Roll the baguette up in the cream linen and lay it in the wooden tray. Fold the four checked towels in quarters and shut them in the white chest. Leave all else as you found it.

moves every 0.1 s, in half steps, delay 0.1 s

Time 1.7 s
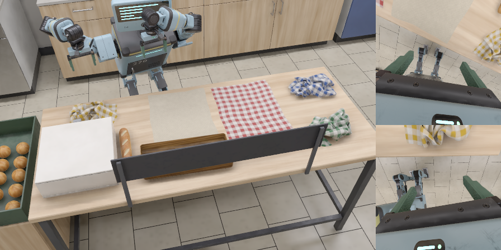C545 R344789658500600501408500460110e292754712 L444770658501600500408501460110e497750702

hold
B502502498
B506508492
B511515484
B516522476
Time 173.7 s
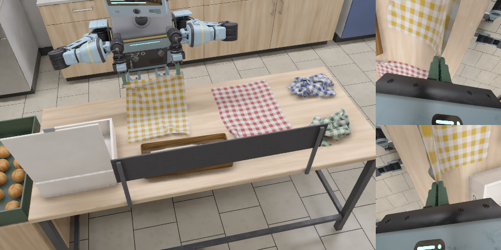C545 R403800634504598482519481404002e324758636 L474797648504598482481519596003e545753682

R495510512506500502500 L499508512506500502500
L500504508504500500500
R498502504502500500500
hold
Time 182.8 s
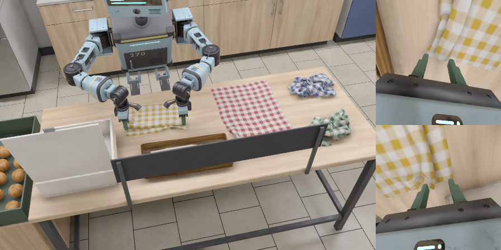C545 R406834587500600500507500400046e340777629 L479834593500600500493500600046e520775659

R478446533500532500500 L534446506500532500500e523464515
R472444545500532500500 L542442508500532500500
R469444548500532500500 L544442508500532500500
R469452548502532500500 L544452508500532500500
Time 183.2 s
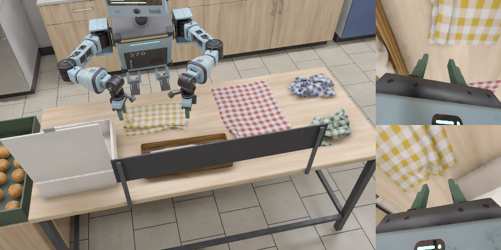C545 R401821595500600499482499402046e333772631 L488821594500600500518500598046e525768662

R476462539502532500500e469474514 L534462506500532500500
R485474527502530500500e477484511 L522474503500530500500
R491486514502518500500e490490505 L512486501500518500500
R496498504502506500500e496500502
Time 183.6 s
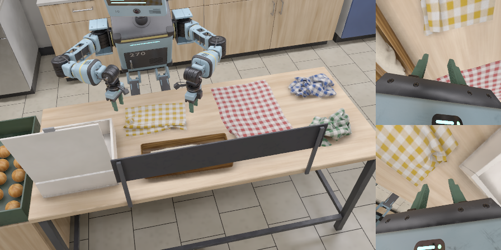C545 R396814602500600500460500408046e326767634 L494813595500600500540500592046e529765664

hold
L500504500500500500500
R502500498500498500506 L498502500500498500500
R508510498500486500500 L488512503500486500500
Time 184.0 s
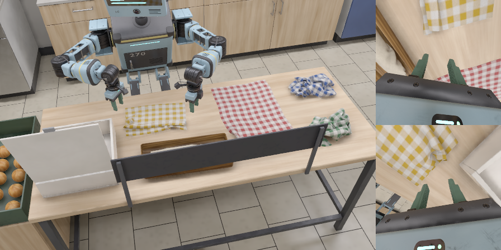C545 R396813602500600500460500409047e325767634 L494813595500600500540500591046e529765665

R518524497500472500506 L475524509500472500497
R528540496500466500500 L459544514500466500500
R536552496498466500506 L447558517500466500500
R540560496498466500500 L441566519500466500500e487522489
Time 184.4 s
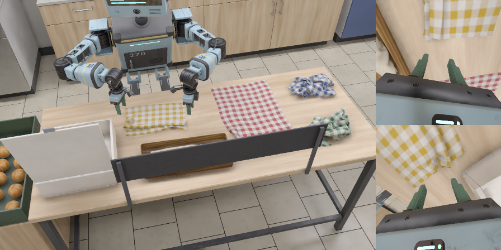C545 R400818602500600500475500403058e328770633 L489818596500600500524500597046e529768664

R538562496500466500506 L443566517500466500500
R530558496500464500500 L453560513500466500500
R522550497500468500500 L467550510500468500500
R512538499498480500500e510510497 L484536505500480500500
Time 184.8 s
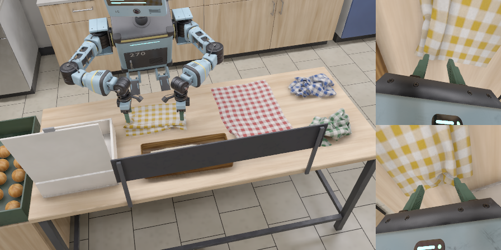C545 R408833601500600500505500400070e335776630 L477834600501600500495500600043e525773662

R502528500 L496528502
R500524500 L500522500
R500524500 L500520500
R500524500 L500518500
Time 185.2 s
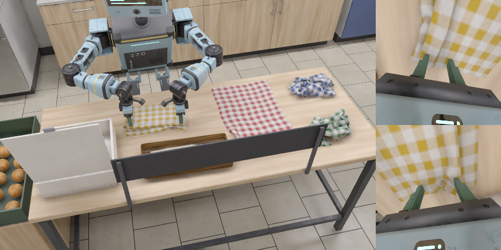C545 R409838601500600500511500401070e337779630 L475839601501600500490500599043e525777661

R500520500 L502516500
R500512500 L500510500
R500508500 L500508500
hold
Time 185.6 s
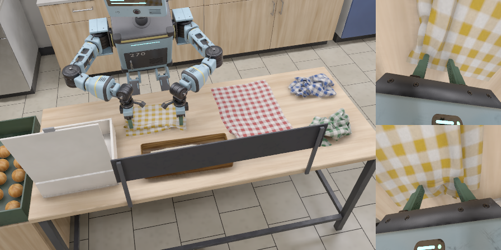C545 R409843601500600500511500401070e337781630 L475843601500600500490500599043e524779661

hold
L500502500502500500497
hold
hold
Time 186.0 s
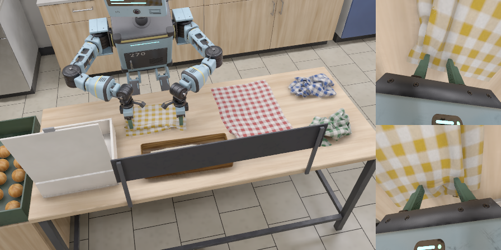C545 R409843601500600500511500401070e337781630 L475843601501600500490500599040e524779661

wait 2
R500502500
R500504500 L500502502500500502503
hold
L500502500
hold
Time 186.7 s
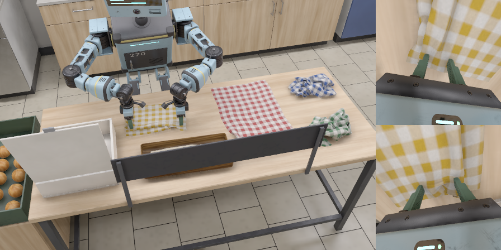C545 R409843601500600499511499401070e337781630 L475843601500600500490500599043e525779661

hold
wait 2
R500502494502500500509 L500502496500500500506
R501502490502500500519 L500502492500500500513
R501502488 L500502492
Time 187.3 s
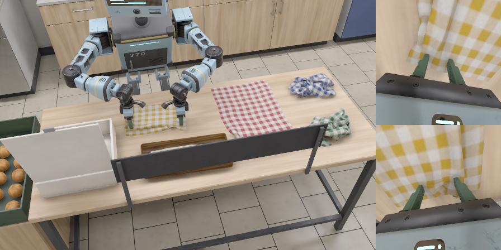C545 R409843601500600500511500401071e337781630 L475843601500600500490500599046e524779661

R501502488500500500514 L502502492500500500507
R501502488 L503502490
R501502488500500500509 L501502490502500500507
R501502488 L500502492
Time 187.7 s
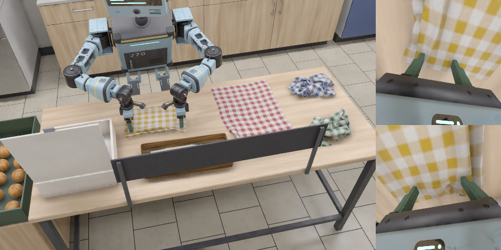C545 R410843598500600500511500401100e338781630 L476843599500600499490501599063e523779661

R501502488 L500502492
hold
hold
hold
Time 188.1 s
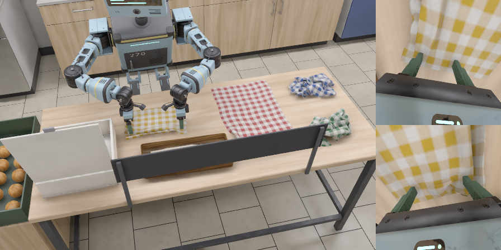C545 R410843596500600500511500401109e339781629 L476843598500600500490500599070e522779660

R500494494500500500490 L502494498500500500496
R497484490500500500490 L504484498500500500492
R495470484502500500482 L508468496e504476502
R491458479502500500481 L510456497500500500496
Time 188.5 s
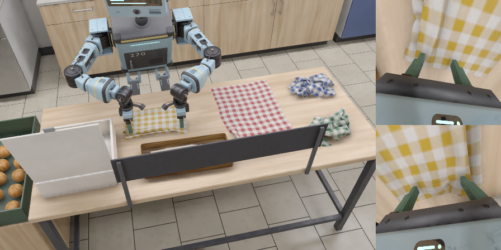C545 R409842595500600499511499401099e339781629 L476841597500600500490500599062e522779660

R491448477 L510446497
R489448475500500500490 L510446497500500500496
R491448475 L510446495
R491454477498500500490 L510452497500500500496
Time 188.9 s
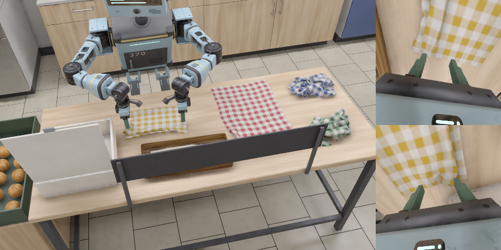C545 R407830590500600500511500401070e339776629 L479829596500600500490500599054e523773661

R493466484 L508464498
R495476490e504482498 L506476498
R498490494
hold
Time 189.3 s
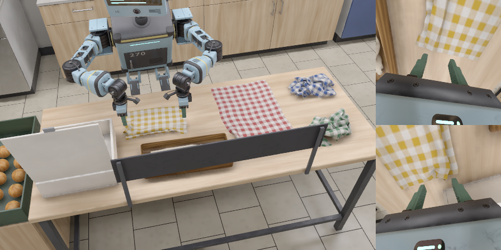C545 R406823586500600500510500401060e340772629 L480822596500600500490500599050e524769661

R500500500
hold
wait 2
R494510496499498510491
R489520489499496520482
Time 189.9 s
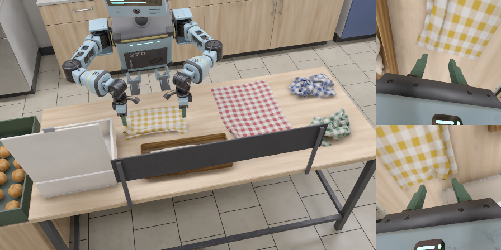C545 R405823586499600500511500401060e340772629 L480822596500600500490500599050e524769661

R483532485497496522500
R481540485497496522491
R481544487497496524500
R485540489497496522500
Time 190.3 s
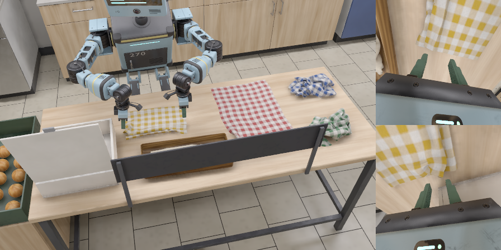C545 R402829584485599498513500401034e345773628 L480822596500600500490500599050e524769661

R490536493497496512500
R494532498500498504500
R496528500
R498526498
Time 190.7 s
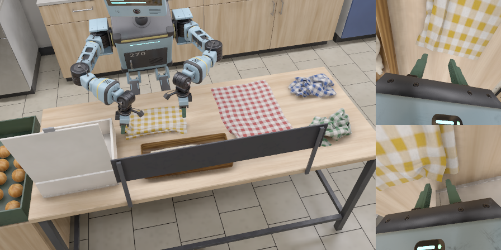C545 R400838582475597496516500401034e349776627 L480822596500600500490500599050e524769661

R500522500e504504498
R500514500
L500498500
hold
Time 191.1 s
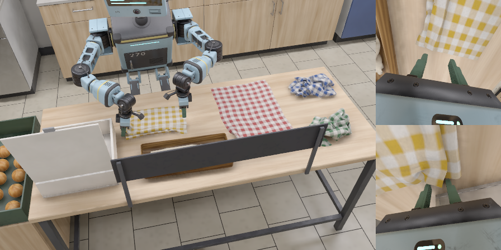C545 R400842582475597496516500401034e349777627 L480822596500600500490500599050e524769661

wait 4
R500500502
hold
hold
hold
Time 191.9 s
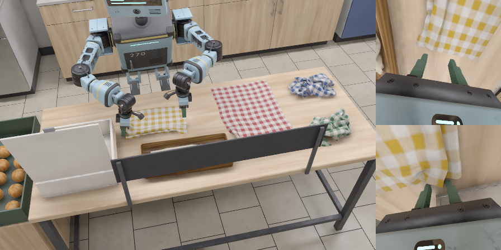C545 R400842582475597496516500401034e349777627 L480822596500600500490500599050e524769661

R500500500500500500466
hold
hold
hold
hold
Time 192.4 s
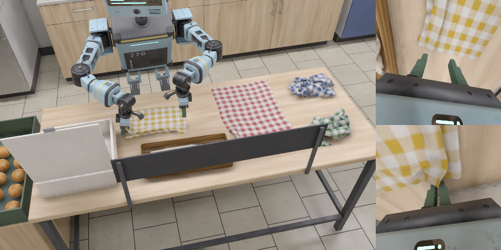C545 R400842582475597496516500401002e349777627 L480822596500600500490500599050e524769661

hold
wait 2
R502496496
R502490492
R505484488
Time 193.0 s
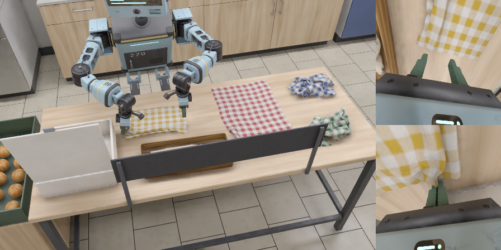C545 R400842582475597496516500401002e349777627 L480822596500600500490500599050e524769661

R505482486
R507484482
R507488480
R509496478
